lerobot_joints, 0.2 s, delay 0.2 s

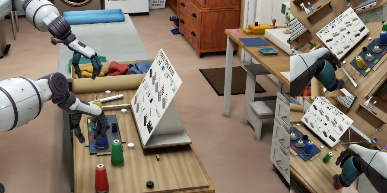R joints 104 86 -82 135 61 -58 45, 567 -329 187, 0 0 -100, 98 21 0, 35, tips 21 30 153, 34 85 155, 9 86 155. L joints 141 73 -121 137 57 -57 59, 578 244 201, 1 -1 -100, -97 25 -2, 46, tips 21 -25 153, 34 -91 155, 9 -91 155. Torso joints 442. Base. Camera 563 -1747 971, 13 90 -41, 99 -15 -2
{"right_j1.pos": 104.0, "right_j2.pos": 85.6, "right_j3.pos": -82.1, "right_j4.pos": 134.8, "right_j5.pos": 60.8, "right_j6.pos": -58.4, "right_j7.pos": 44.6, "right_grip.pos": 29, "right_thumb_x.pos": 21.4, "right_thumb_y.pos": 30.3, "right_thumb_z.pos": 152.8, "right_index_x.pos": 33.8, "right_index_y.pos": 85.2, "right_index_z.pos": 154.7, "right_middle_x.pos": 9.4, "right_middle_y.pos": 85.7, "right_middle_z.pos": 154.7, "left_j1.pos": 141.3, "left_j2.pos": 73.4, "left_j3.pos": -120.6, "left_j4.pos": 136.8, "left_j5.pos": 57.3, "left_j6.pos": -56.6, "left_j7.pos": 59.4, "left_grip.pos": 38, "left_thumb_x.pos": 21.3, "left_thumb_y.pos": -24.8, "left_thumb_z.pos": 153.3, "left_index_x.pos": 33.8, "left_index_y.pos": -90.9, "left_index_z.pos": 155.0, "left_middle_x.pos": 8.9, "left_middle_y.pos": -90.8, "left_middle_z.pos": 154.7, "t1.pos": 442.3, "forward.pos": 0.0, "left.pos": 0.0, "turn_left.pos": 0.0}

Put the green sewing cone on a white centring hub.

{"right_j1.pos": 103.9, "right_j2.pos": 85.6, "right_j3.pos": -81.4, "right_j4.pos": 134.7, "right_j5.pos": 61.3, "right_j6.pos": -58.8, "right_j7.pos": 44.3, "right_grip.pos": 29, "right_thumb_x.pos": 21.5, "right_thumb_y.pos": 30.4, "right_thumb_z.pos": 152.9, "right_index_x.pos": 33.8, "right_index_y.pos": 85.1, "right_index_z.pos": 154.7, "right_middle_x.pos": 9.4, "right_middle_y.pos": 85.7, "right_middle_z.pos": 154.7, "left_j1.pos": 141.8, "left_j2.pos": 84.1, "left_j3.pos": -119.9, "left_j4.pos": 134.9, "left_j5.pos": 61.2, "left_j6.pos": -56.1, "left_j7.pos": 47.2, "left_grip.pos": 38, "left_thumb_x.pos": 21.7, "left_thumb_y.pos": -24.2, "left_thumb_z.pos": 153.7, "left_index_x.pos": 33.7, "left_index_y.pos": -90.9, "left_index_z.pos": 155.0, "left_middle_x.pos": 8.9, "left_middle_y.pos": -90.7, "left_middle_z.pos": 154.8, "t1.pos": 438.9, "forward.pos": -0.1, "left.pos": 0.0, "turn_left.pos": 0.0}
